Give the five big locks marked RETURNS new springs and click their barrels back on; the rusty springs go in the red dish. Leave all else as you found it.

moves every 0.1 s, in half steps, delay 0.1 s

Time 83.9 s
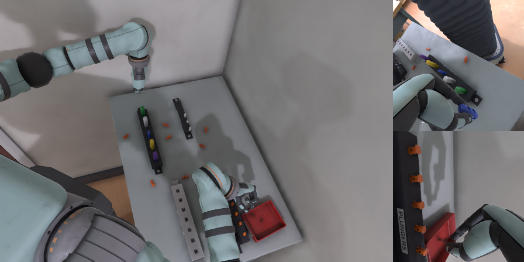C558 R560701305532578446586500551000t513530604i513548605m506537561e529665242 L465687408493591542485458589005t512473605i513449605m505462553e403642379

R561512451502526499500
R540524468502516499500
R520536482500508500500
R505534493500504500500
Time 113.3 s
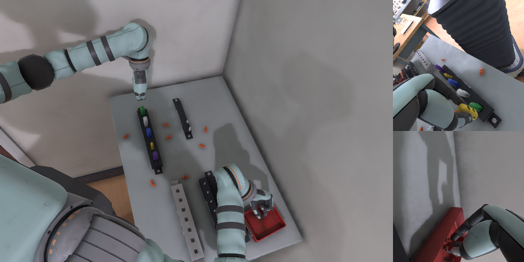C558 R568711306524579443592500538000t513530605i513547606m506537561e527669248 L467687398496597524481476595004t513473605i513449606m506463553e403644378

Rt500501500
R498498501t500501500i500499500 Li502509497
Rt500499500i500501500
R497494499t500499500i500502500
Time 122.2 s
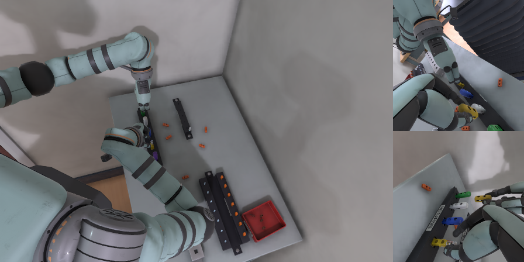C558 R475699360544590503491501600010t513524605i513555605m506537562e512679290 L472688382498599513472487595004t513473605i514450606m506463553e402650376

R482504476502496477500 L526496415484486494500
R499510470503496470500 L523498427486488493500e505534473
R506514466504498467500 L518504445488492494500
R507514468504498467500e503502492 L512510459492496497500
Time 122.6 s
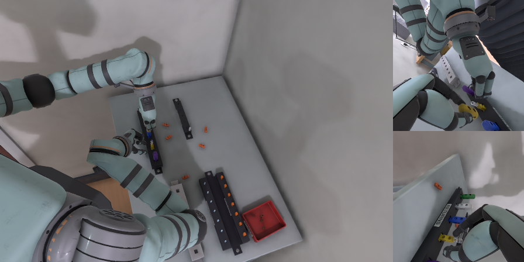C558 R474701354561579507489500599011t513523605i513555605m506537562e509682287 L478688366501600503463498593004t513473605i514450606m506463553e403657371

R505512473504496471500 L507512472
R504508480502496477500 L503512483
R503502488500500487500 L502506490
hold
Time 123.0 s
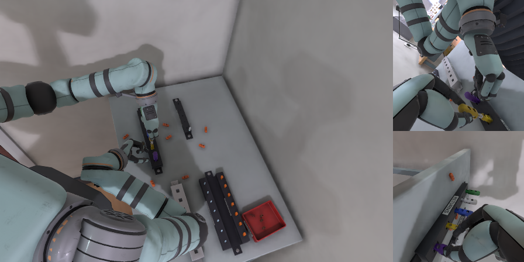C558 R476703350574567510487500599011t513523605i513555605m506537562e510682286 L479691362501600501462499593004t513473605i514450606m506463553e403659368

R497498499500500500500
R497498499
L497498499500498500500
hold
L497500499500502500500
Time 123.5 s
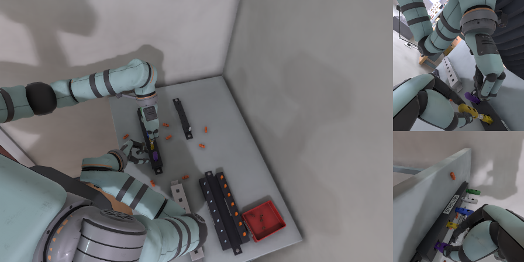C558 R475703350574567510487500599011t513523605i513555605m506537562e510682286 L479691362501600501462500592004t513473605i514450606m506463553e403659368

L497504499500506500500
L497510499
L497514499500502500500
L497516499
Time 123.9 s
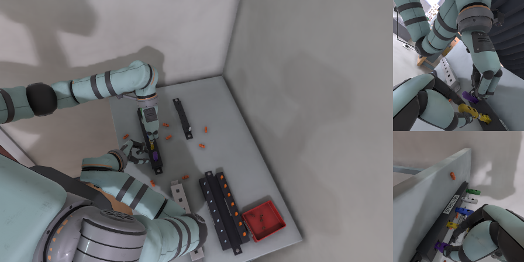C558 R475703350574567510487500599011t513523605i513555605m506537562e510682286 L479693362501600501464500593004t513473605i514450606m506463553e404660368

L497516499
L499514498
L499510498
L497506499
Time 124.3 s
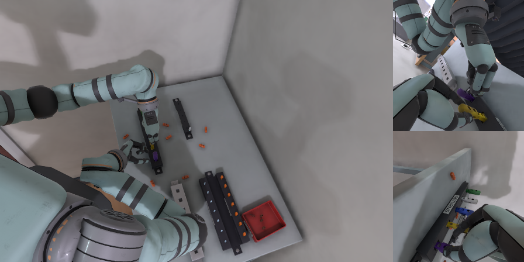C558 R475703350574567510487500599011t513523605i513555605m506537562e510682286 L479697362501600501465500594004t513473605i514450606m506463553e404661366

hold
hold
L497498499t502489496i501511496
Lt503480492i503519491m500500501
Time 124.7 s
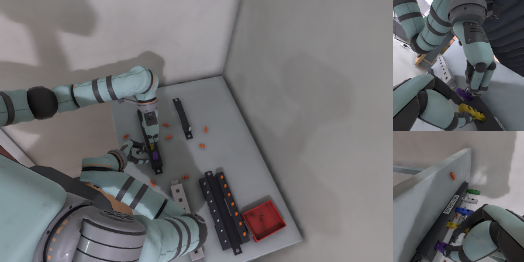C558 R475703350573567510487500599011t513523605i513555605m506537562e510682286 L479698362501600501465500594004t513473605i514450606m506463553e404661366

Lt504470486i505528485
L497500499t504470486i506528485
L497504499500498500500m500500499
L497508499500496500500i506528485
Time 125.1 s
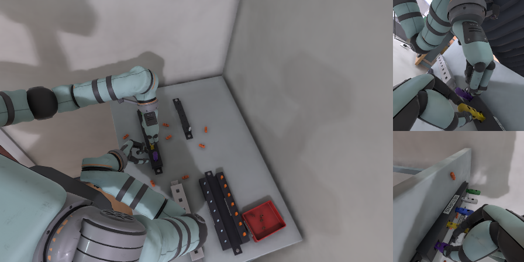C558 R475703350574567510487500599011t513523605i513555605m506537562e510682286 L479698362501600501464500593003t514472604i513451605m506463554e403662366

L497510499500494500500
L497512499500494500500
L497510499
hold
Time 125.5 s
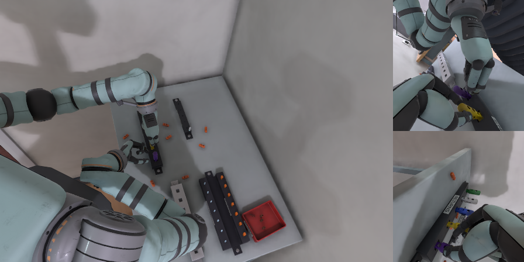C558 R475703350574567510487500599011t513523605i513555605m506537562e510682286 L479700362501600501461500592003t514472604i513451605m506463553e403663365

hold
hold
L498504501500504500500
L498508501500508500500
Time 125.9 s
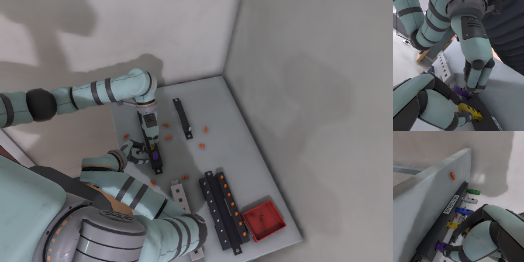C558 R475703350574567510487500599011t513523605i513555605m506537562e510682286 L479700362501600501461500592003t514472604i513451605m506463553e403663365

L498512501501508502500
L497518499
L496522500
L496522502
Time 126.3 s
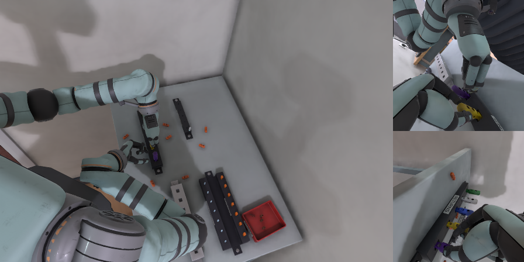C558 R475703349574567510487500599011t513523605i513555605m506537562e510682286 L479702362501600501465499594003t514472604i513450605m506463553e404662365

L496518502
hold
L497506499
L498500501
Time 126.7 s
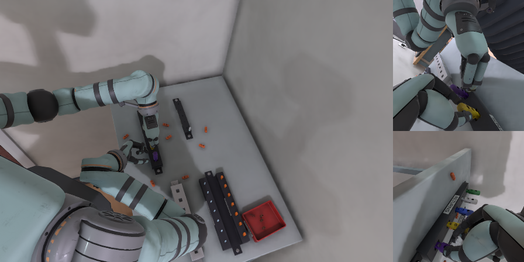C558 R475703350574567510487500599011t513523605i513555605m506537562e510682286 L479702362501600501465499594003t514472604i513451605m506463553e404662365

L498500501
hold
hold
Lt501484494i503515494
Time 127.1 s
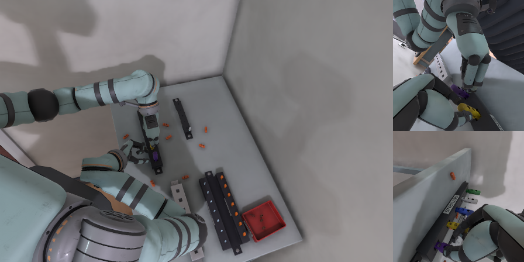C558 R475703350574567510487500599011t513523605i513555605m506537562e510682286 L479702362501600501465499594003t514472604i513450605m506463553e404662365

L497502499t501500500i500501500
Lt500501500i500499500
Lt500502500i499499500
L497502499i500498500
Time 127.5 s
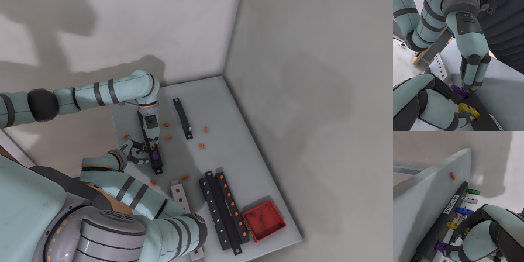C558 R475703350574567510487500599011t513523605i513555605m506537562e510682286 L479702362501600501465499594006t514474605i513449606m506463553e404662365

L497498499t500502500i500498500
L497484499t500505500i500494500m500500503
L497470499t499504500
L499460494i500497500m499500506
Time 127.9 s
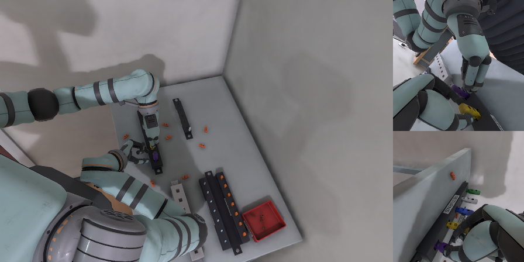C558 R475703350574567510487500599011t513523605i513555605m506537562e510682286 L479700362501600501465499594011t514477604i513445606m506463554e404662365

R499498498 L502458486m499500505
R506506499 L508472470498502501500m500500505
R516512501 L513488454498506501500m500500502
R521516503 L513500452498506501500m500500502
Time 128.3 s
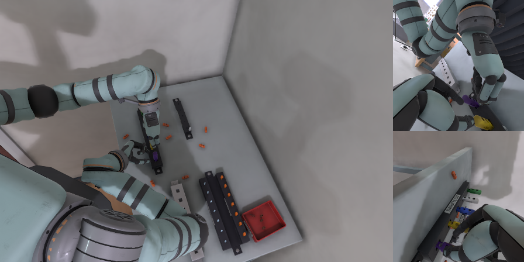C558 R477704350574567510487500599011t513523605i513555605m506537562e510682286 L481694357500600500466500594013t513478604i513443606m505463560e405660366

R521518503 L511510462500504500500
R519516502 L505520478500502500500e506500495
R513512500 L500526491m500500501
L497526499
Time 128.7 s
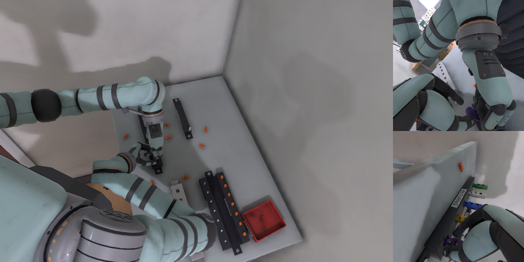C558 R482709350574567510487500599011t513523605i513555605m506537562e516678285 L483698350500600500469500595013t513479604i513443606m505463561e407661364

L497520499
Ri499500500 L496510497
hold
hold
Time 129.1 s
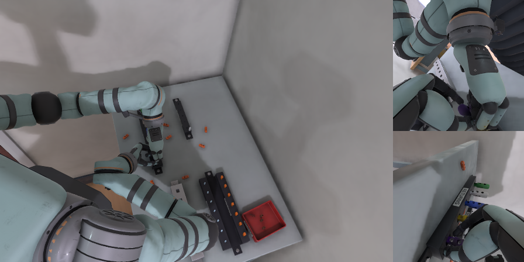C558 R482709351574567510487500599011t512523605i512555605m505537562e516678285 L483702350500600500469500595013t512478604i513443606m505463562e407662362

R500498500m499499500
hold
Rt500500499
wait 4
R497498499t500504501i501494500 Lt501495500i500506500
R497500499
Ri501494500 Lt500495500i500506500
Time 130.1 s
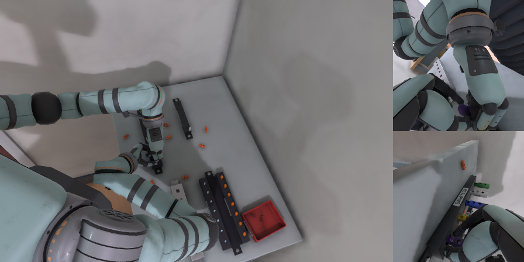C558 R482709351574567510487500599008t512524604i513554606m505536562e516678285 L483702350500600500469500595010t513477604i513445606m505463562e407662362

R499500498t500506500i501492500 Lt500496500i500506500
Rt500501499i501492499 Lt500501500i500506500
Ri501490499 Lt501494499i501507498
Rt501510497i502488496 Lt502481493i503518492m500500498
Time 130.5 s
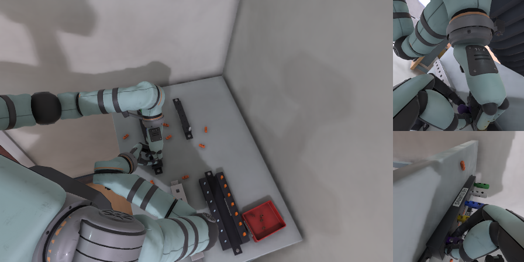C558 R482709351574567510487500599005t512526605i513551607m505536562e516678285 L483702350500600500469500595006t513475605i513449606m505463562e407662362

Rt503523492i505477490m501500498 L498498501t504469486i506528484m500500497
Rt504534484i507467481m501500497 Lt504467483i507531481
Rt505536482i508466479 Lt504467483i507532481m500500497
R499502498m500500497
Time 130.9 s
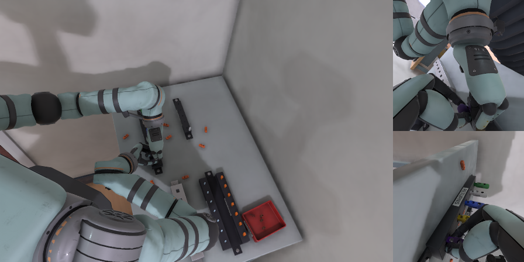C558 R482709351574567510487500599000t513530604i513547606m506536560e516678285 L483701350500600500469500595003t513472604i513451605m505463559e407662363

R496506497t504532483m500500497 Lm500500497
R498512496 L499498498500496500500
R498516496m500500497 L499494498500490500500
L500490500500488500500m500500498
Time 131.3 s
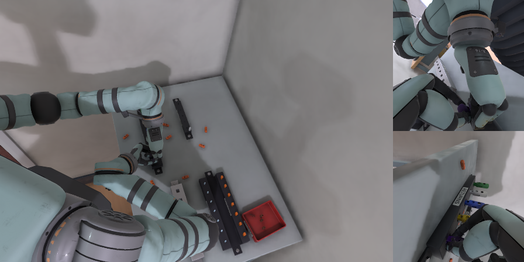C558 R482709351574566511487499599000t513530604i513547606m506536557e516678285 L483701350500600501467499594003t512473604i513451605m505463556e407662363

L500486500
Rm500500498 L500480500
R498518496 L500476500m500500498
L501474497
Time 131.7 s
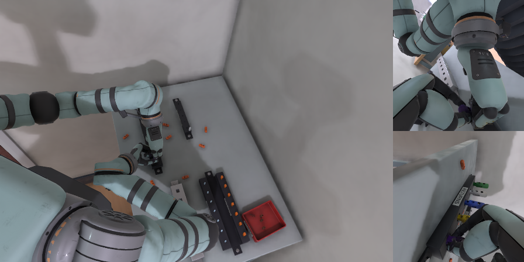C558 R482709351574566511487498599000t511531604i513546606m506536554e516678285 L483699350500600500463500593003t512473604i514452605m505463555e406662364

L499478498
Rm500501499 L499486498
L500494500
hold
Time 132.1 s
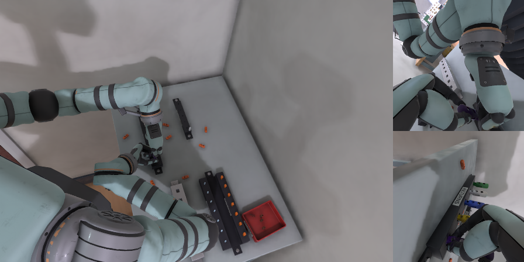C558 R482709351574566511487498599000t511531604i513546606m506537553e516678285 L483696350500600501463499593003t512473604i514452605m505463553e406661364

hold
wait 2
L499498503
Lt507467483i507531482m500499499
hold
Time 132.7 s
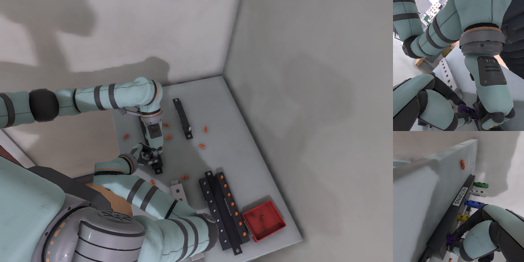C558 R482709351574566511487498599000t511531604i513546606m506537553e516678285 L483696350500600500463499593003t512473604i514452605m505463553e406661364

hold
R498508496t503517493i504482492 L500496500t504473488i505525487
R496502497t499500500i500499500 Lt503478491i504520490
R496500497t500499500i500501500e503496505 Lt503482494i503517493
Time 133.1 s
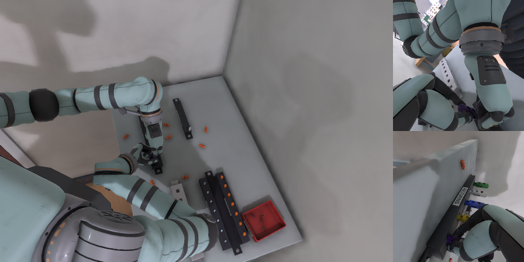C558 R482709351574566511487499599000t511531604i513547606m506537553e516678285 L483696350500600500463500593004t513473604i513451605m505462553e406661365

Rt500499500i500502500 L497494499t502485495i502514494
Rt500499499i500502499 L497484499t502487496i502513495
Rt500498500i500502500 L497470499t502488496i502511496
Rt500493500i499508500m500500502 L496460502t502489497i502510497
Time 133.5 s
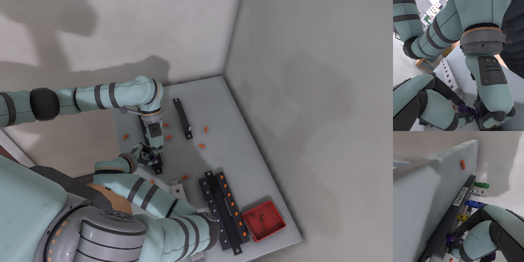C558 R482709350574567510487500599003t511528604i513549606m506537553e516678286 L483694351500600500463500593005t513473604i513451605m505462553e406660366

R497498499t501494500i499508499m500499506 L495458509t501490497
R497488499t501497500i499509499 L488470526500504500500t500491497i501509497
R498476501499500503500i500504499m500500503 L479482548499508498500
R497468499500500504500i500500501m500500502 L469488570498510501500t500492498
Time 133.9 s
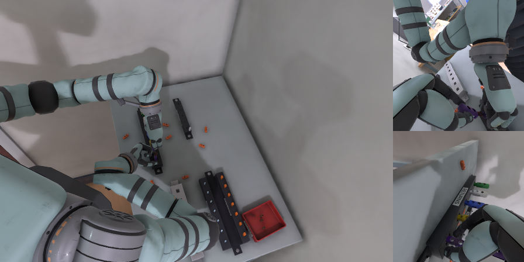C558 R482708350574567510487500599011t512523604i512556605m506536558e516678286 L482687353500600501464499593005t514473604i513450606m505462553e406657369

R497466499500500504500i500498501m500500502 L464490583500512500500
R499470498500500504500 L461490590500514500500
R499474498500500504500i500498500m500500502 L463488589500514500500i501508498
R499484498m500500502 L467490575500512500500
